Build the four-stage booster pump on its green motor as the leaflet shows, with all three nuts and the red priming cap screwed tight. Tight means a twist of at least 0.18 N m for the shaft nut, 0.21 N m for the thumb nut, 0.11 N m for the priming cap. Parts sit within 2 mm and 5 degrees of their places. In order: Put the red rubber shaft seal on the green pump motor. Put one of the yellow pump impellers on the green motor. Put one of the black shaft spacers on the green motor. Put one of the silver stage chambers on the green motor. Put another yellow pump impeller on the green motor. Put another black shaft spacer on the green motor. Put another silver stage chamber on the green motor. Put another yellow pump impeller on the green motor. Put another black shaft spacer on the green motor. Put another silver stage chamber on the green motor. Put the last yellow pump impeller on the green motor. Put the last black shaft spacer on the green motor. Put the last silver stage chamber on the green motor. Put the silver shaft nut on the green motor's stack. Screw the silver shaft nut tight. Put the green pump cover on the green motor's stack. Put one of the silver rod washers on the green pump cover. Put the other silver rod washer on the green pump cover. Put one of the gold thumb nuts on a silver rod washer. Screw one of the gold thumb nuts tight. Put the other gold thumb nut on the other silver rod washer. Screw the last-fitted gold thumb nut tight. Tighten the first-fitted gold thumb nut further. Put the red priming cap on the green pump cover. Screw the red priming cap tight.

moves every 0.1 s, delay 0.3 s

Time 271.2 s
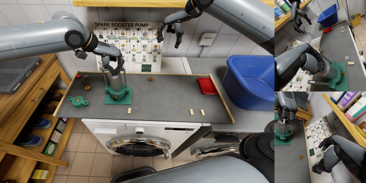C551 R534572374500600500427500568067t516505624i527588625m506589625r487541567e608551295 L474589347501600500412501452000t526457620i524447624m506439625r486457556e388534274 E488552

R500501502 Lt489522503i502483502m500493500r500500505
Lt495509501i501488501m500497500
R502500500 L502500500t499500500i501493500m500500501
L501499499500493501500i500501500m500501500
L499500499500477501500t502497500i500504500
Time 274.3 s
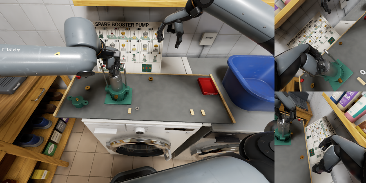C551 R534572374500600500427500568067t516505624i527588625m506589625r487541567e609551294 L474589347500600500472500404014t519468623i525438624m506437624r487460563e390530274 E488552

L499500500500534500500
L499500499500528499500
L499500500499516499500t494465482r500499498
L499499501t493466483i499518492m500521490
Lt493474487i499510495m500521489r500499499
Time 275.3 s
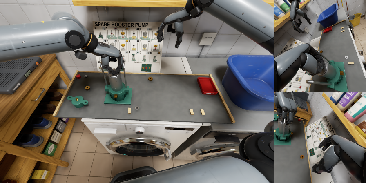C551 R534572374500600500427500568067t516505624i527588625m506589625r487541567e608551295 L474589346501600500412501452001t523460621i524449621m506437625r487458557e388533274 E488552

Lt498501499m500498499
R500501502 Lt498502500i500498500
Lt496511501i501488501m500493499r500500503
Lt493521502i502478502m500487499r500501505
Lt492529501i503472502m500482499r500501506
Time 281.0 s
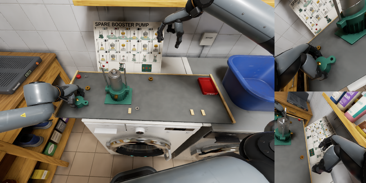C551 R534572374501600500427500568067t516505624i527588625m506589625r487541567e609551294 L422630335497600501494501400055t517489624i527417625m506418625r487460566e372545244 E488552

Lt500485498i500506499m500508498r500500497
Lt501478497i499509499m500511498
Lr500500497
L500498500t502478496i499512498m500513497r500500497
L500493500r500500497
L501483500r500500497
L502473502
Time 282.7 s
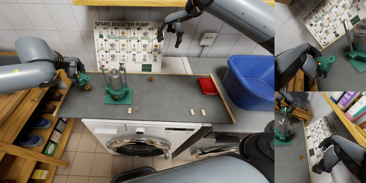C551 R534572374501600500427500568067t516505624i527588625m506589625r487541567e609551294 L432599350499600500502500400049t517487623i526421625m506420625r487458557e377534253 E488552

L534462508500494501500e521483524
L537464499501494501500e521481519
L540468490501495500500e520482515
L541475482500496500500
L541483477500496500500
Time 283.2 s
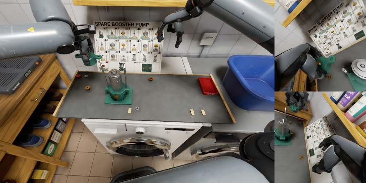C551 R534572374501600500427500568067t516505624i527588625m506589625r487541567e609551294 L448579359499600499513499401049t517487623i526421625m506420625r486457557e388528268 E488552

L536497477500497500500
L527513482500497500500
L516521488
L506521494500499500500
L501514498e502502503
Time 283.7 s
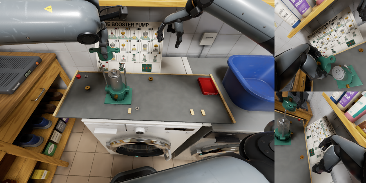C551 R534572374501600500427500568067t516505624i527588625m506589625r487541567e609551294 L469568350499600500521500402049t517487623i526421625m506420625r486457557e397521276 E488552

L500506499
L500500499500500500500
hold
L500498500
L500500500
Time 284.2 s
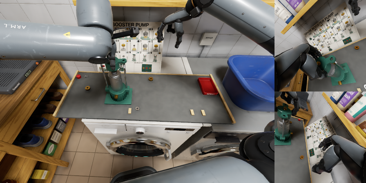C551 R534572374501600500427500568067t516505624i527588625m506589625r487541567e609551294 L474577347499600500523500403049t517487623i526421625m506420625r486457557e399523279 E488552

L500502500500501501500
L501504500500502501500
L501505500
L500504500
L499502500
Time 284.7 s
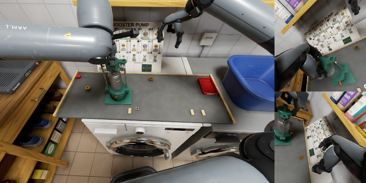C551 R534572374501600500427500568067t516505624i527588625m506589625r487541567e609551294 L474578347498600500522500403049t517487623i526421625m506420625r486457557e399523279 E488552

hold
L500499499
hold
hold
L500499499501500500500
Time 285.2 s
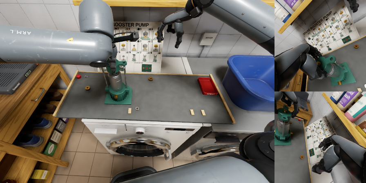C551 R534572374501600500427500568067t516505624i527588625m506589625r487541567e609551294 L474580348498600500521500402049t517487623i526421625m506420625r486457557e399524279 E488552

L500499499501499500500
L500502499
L501505499
L500509499
L500511499
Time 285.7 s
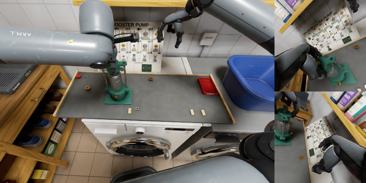C551 R534572374501600500427500568067t516505624i527588625m506589625r487541567e609551294 L474581347498600501522501403049t517487623i526421625m506420625r486457557e399524279 E488552

L500509499
L500506499500501499500
L500503499
L500502499
hold
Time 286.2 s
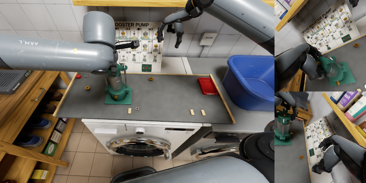C551 R534572374501600500427500568067t516505624i527588625m506589625r487541567e609551294 L474586347498600501522501402049t517487623i526421625m506420625r486457557e399527280 E488552

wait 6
L500500499t501489499i500506499m500506499
Lt499500500i500501500m500501500
Lt500501500i500499500m500499500
Lt500501500i500498500m500499500
Lt500501500i500498500m500498500
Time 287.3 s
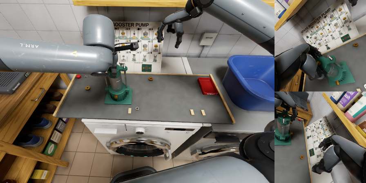C551 R534572374501600500427500568067t516505624i527588625m506589625r487541567e609551294 L474587347498600501521501402050t517487623i526421625m506420625r486457557e398527280 E488552

Lt500502500i500497500m500498500
Lt500508500i501492500m500492500r500501504
Lt500507500r500502506
Lt500505500i500495500m500495500r500502507
Lt500501500i500499500m500499500r500501505
L500493500r500500504
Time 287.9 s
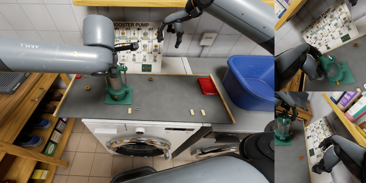C551 R534572374501600500427500568067t516505624i527588625m506589625r487541567e609551294 L474587347498600501521501402059t517491624i527415625m506415625r487458557e398527281 E488552

L501481500500501500500
L503470500500502500500r500500502e502485494
L507461501500504499500e504482494
L516459502499505499500
L527463504499506499500
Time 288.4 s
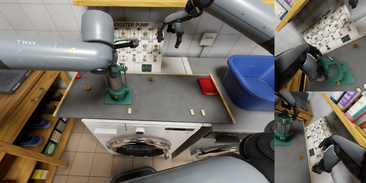C551 R534572374501600500427500568067t516505624i527588625m506589625r487541567e609551294 L474583347498600501521501402068t517496624i527411625m506410625r487459566e398526280 E488552

L535478500500507500500
L538498491500508500500
L533518483500508500500
L522531477500508499500e504507506
L512540475500508499500e497512504
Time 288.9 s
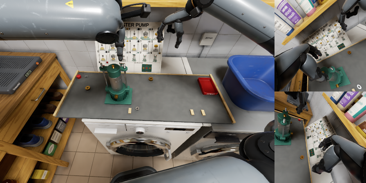C551 R534572374501600500427500568067t516505624i527588625m506589625r487541567e609551294 L485565348500600500511500401068t517496624i527411625m506410625r487460567e405519282 E488552

L507544477500509499500e494516504
L505546480500509499500
L503547483500508500500
L503548485500508500500
L502548488500508499500e495524505
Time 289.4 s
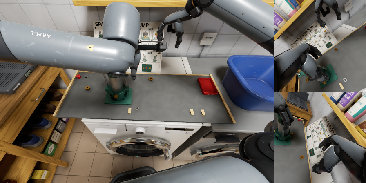C551 R534572374501600500427500568067t516505624i527588625m506589625r487541567e609551294 L496582337500600500495500400068t517496624i527411625m506410625r487460567e407524286 E488552

L501548490500508499500
L501549492500508499500
L500548494500507499500
L500545497500506500500e500527504
L500538498500505500500e503522503
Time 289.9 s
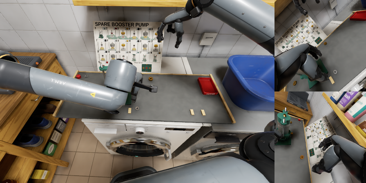C551 R534572374500600500427500568067t516505624i527588625m506589625r487541567e609551294 L498608330500600500480500402068t517496624i527411625m506410625r487460567e405537289 E488552

Re500500501 L500531499500503500500e501518502
L500521499500502499500e500514501
Re501496498 L499509499
L499501499500500500500
L500499500
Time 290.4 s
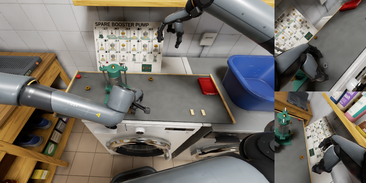C551 R534572374501600500427500568067t516505624i527588625m506589625r487541567e609551294 L498631328500600500470500405068t517496624i527411625m506410625r487460567e405551291 E488552

hold
Li500499500m500501500
Lt500504500i500495500m500513497
Lt500510500i501489500m500534482
Lt500515499i501487499m500540464
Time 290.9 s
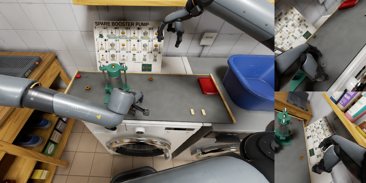C551 R534571374501600500427500568067t516505624i527588625m506589625r487541567e609549294 L498632328500600500469500405068t517496624i527411625m506410625r487460567e405552291 E488552

Lt500513498i501489499m500531460
Lm500513472
Lm500504487
Lm500501494
Lm500500495
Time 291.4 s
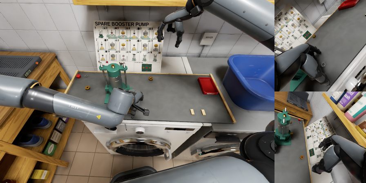C551 R534571374500600500427500568067t516505624i527588625m506589625r487541567e609549294 L498632328500600500469500405068t516510623i529397624m506453591r487460567e405552291 E488552

hold
hold
hold
hold
hold
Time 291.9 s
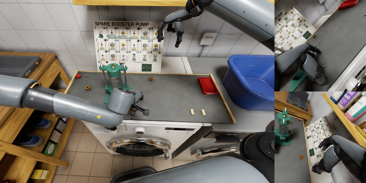C551 R534571374500600500427500568067t516505624i527588625m506589625r487541567e609549294 L498632328500600500469500405071t516513622i529394624m506456575r487460567e405552291 E488552

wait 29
L500502500t500489502i499509502
L500504500t501484501i499515501
L500505500t501483497i499515499
L500505499t500488492i499511495
L500506498t500488485i499513488
L500507498t500489487i499515486
L499507500t500489492i499512489
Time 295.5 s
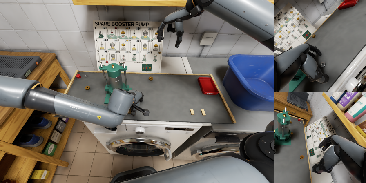C551 R534571374500600500427500568067t516505624i527588625m506589625r487541567e609549294 L498634328500600501469501405047t517495622i528407624m506456575r487460567e405553291 E488552

L499507500t500491497i499510495
L500505500t500496499i500504498m500500499r500500499
Lt500500499i500501500m500500501r500501500
Lt500502500i500501500m500500501r500501500
Lt500497500i499506499m500500498r500500498
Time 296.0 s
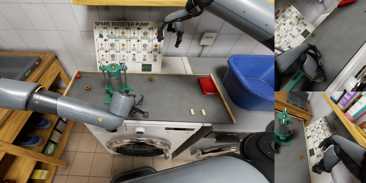C551 R534571374500600500427500568067t516505624i527588625m506589625r487541567e609549294 L498637328500600500469500405021t517479608i526427609m506456575r487460567e406555291 E488552

Lt500498500i500502500m500500499r500499500
Lt501496499i500503499m500500499r500499500
Lt500501500i500499501m500500501r500500501
L500501500t500500501i500499501m500500501r500500501
hold
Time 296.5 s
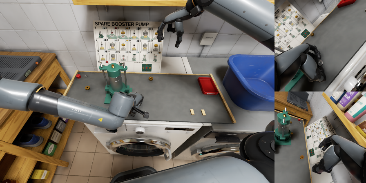C551 R534571374500600500427500568067t516505624i527588625m506589625r487541567e609549294 L498637328500600500469500405017t517477607i526431608m506456574r487460566e406556291 E488552

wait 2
Lt500498500i500501500
L500500500t500495500i500505500
hold
Li500505500
Li500505500
Lt500499500i500505500
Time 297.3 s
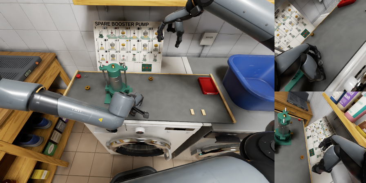C551 R534571374500600500427500568067t516505624i527588625m506589625r487541567e609549294 L498637328500600500469500405013t518475608i526433609m506456575r487460567e406556291 E488552

Lt500498500i500505500
Lt500497500i500505500
Lt500496500i500505500
Lt500500499i500501499
Lt500497498i500503497m500500498r500500497
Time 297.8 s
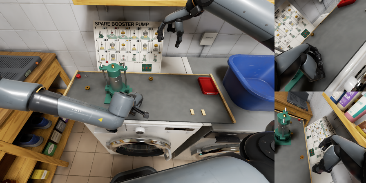C551 R534571374500600500427500568067t516505624i527588625m506589625r487541567e609549294 L498637328500600500469500405006t518471608i525440609m506456575r487460567e406556291 E488552

Lm500500497
Lt500496499i499504498r500500497
Lm500500497r500500497
Lm500500497r500500497
L500498500m500500497r500500497
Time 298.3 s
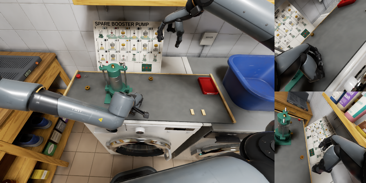C551 R534571374500600500427500568067t516505624i527588625m506589625r487541567e609549294 L498637328500600500469500405006t517471607i525440609m506456572r487459564e406556291 E488552

L500492500e498491499
L500484500m500500497r500499498e499486500
Re500500499 L499474500500499499500e497482498
L500466500499497499500e495477497
Re501502500 L500457502499494500500m500499498r500499498e497473497
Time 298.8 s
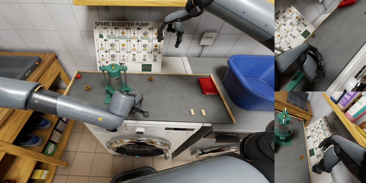C551 R534572374500600500427500568067t516505624i527588625m506589625r487541567e609550294 L498635328500600500469500405006t517471608i525441609m506456569r487459560e406555291 E488552

L499452503500491500500e501471497
L498450505500489500500e502470496
L498448507500488501500e504469496
L496449510500487501500e505470495
L495450513500487501500e506472495
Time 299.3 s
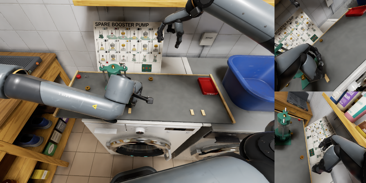C551 R534572374500600500427500568067t516505624i527588625m506589625r487541567e609550294 L497614329502600500479500402006t517471608i525441609m506455565r487458558e404542289 E488552

L494450516500486501500e506474495
L492451519500486501500e507476495
L488454522500486501500e505479494
L485457524500486501500e505481494
L479461524500486501500t502496499i500504499
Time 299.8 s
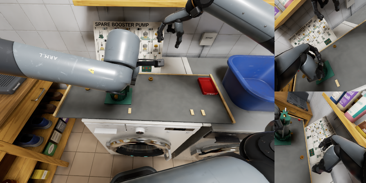C551 R534572374501600500427500568067t516505624i527588625m506589625r487541567e609550294 L495587335501600500504500400005t517470608i525442609m506455565r487458558e406527287 E488552

L471465522500486501500
L462474516500487500500
L454486509500488500500
L451502501500489501500
L455515496500491501500e475505481
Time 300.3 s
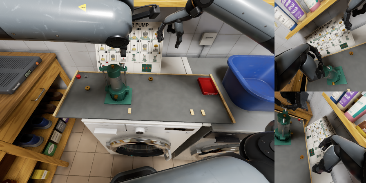C551 R534572374500600500427500568067t516505624i527588625m506589625r487541567e609550294 L483565347501600500530500405005t517470608i525442609m506455565r487458558e408518283 E488552

L468525495500493501500
L482531496500494500500
L493529498
L498522500
L500511500
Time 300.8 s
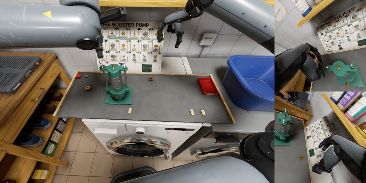C551 R534572374501600500427500568067t516505624i527588625m506589625r487541567e609550294 L462571347500600500546500411005t518470608i525442609m506455565r487458558e396520275 E488552

hold
L500500499
hold
hold
hold
